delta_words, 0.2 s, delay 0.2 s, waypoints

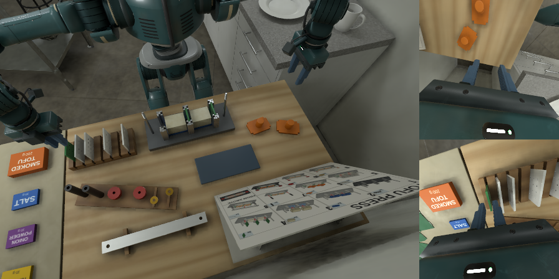R -466 560 273, 0 100 -1, 96 1 27, 17. L 272 488 477, 1 100 0, -28 0 96, 42. Base. Camera 669, 0 89 45, 100 1 0

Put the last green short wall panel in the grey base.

R right 1 down 12 near 2 ccw 1 L left 1 tipaway 0 B500500500
